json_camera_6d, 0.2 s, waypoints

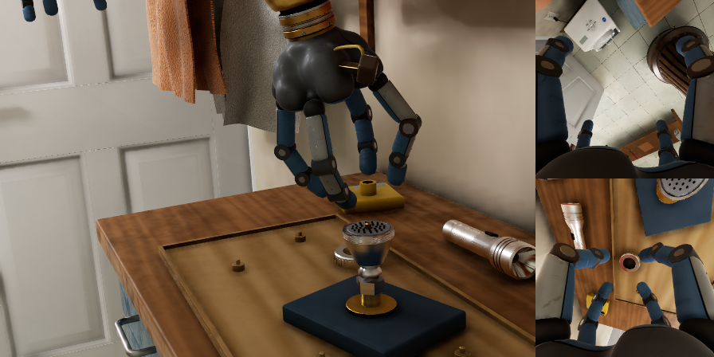R 106 -2 855, 32 89 32, -87 15 46, 72, tips 0 -46 179, 46 0 179, 0 46 179, -46 0 179. L -405 -299 1270, 14 96 23, 45 15 -88, 195, tips 0 110 179, 110 0 179, 0 -110 179, -110 0 179. Camera 355, -7 -96 -26
{"right": {"position": [0.106, -0.002, 0.855], "rotation": [-0.366, 0.428, -0.826, -0.875, 0.145, 0.462], "gripper": 0.072, "thumb": [0.000, -0.046, 0.179], "index": [0.046, 0.000, 0.179], "middle": [0.000, 0.046, 0.179], "ring": [-0.046, 0.000, 0.179]}, "left": {"position": [-0.405, -0.299, 1.270], "rotation": [0.880, -0.232, 0.414, 0.452, 0.146, -0.880], "gripper": 0.195, "thumb": [0.000, 0.110, 0.179], "index": [0.110, 0.000, 0.179], "middle": [0.000, -0.110, 0.179], "ring": [-0.110, 0.000, 0.179]}}

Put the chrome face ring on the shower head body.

{"right": {"position": [0.108, 0.016, 0.888], "rotation": [-0.398, 0.342, -0.851, -0.898, 0.045, 0.438], "gripper": 0.072, "thumb": [0.000, -0.046, 0.179], "index": [0.045, 0.000, 0.179], "middle": [0.000, 0.046, 0.179], "ring": [-0.046, 0.000, 0.179]}, "left": {"position": [-0.404, -0.299, 1.270], "rotation": [0.880, -0.232, 0.414, 0.452, 0.145, -0.880], "gripper": 0.195, "thumb": [0.000, 0.110, 0.179], "index": [0.110, 0.000, 0.179], "middle": [0.000, -0.110, 0.179], "ring": [-0.110, 0.000, 0.179]}}
